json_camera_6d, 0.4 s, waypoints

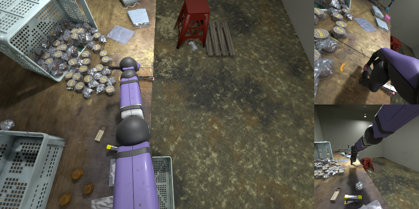R -166 -184 828, -18 43 88, 9 -89 45, 0, tips 19 32 104, 19 62 105, 7 32 70, -8 28 64, -17 31 57. Base. Camera 752, 0 -36 -93
{"arm": {"position": [-0.166, -0.184, 0.828], "rotation": [-0.979, -0.160, -0.123, 0.088, -0.887, 0.454], "gripper": 0.000, "thumb": [0.019, 0.032, 0.104], "index": [0.019, 0.062, 0.105], "middle": [0.007, 0.032, 0.070], "ring": [-0.008, 0.028, 0.064], "little": [-0.017, 0.031, 0.057]}, "base": [0.000, 0.000, 0.000]}

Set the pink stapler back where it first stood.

{"arm": {"position": [-0.167, -0.188, 0.831], "rotation": [-0.949, -0.264, -0.173, 0.162, -0.878, 0.450], "gripper": 0.000, "thumb": [0.020, 0.048, 0.095], "index": [0.022, 0.046, 0.095], "middle": [0.007, 0.032, 0.071], "ring": [-0.008, 0.029, 0.063], "little": [-0.016, 0.030, 0.058]}, "base": [0.000, 0.000, 0.000]}
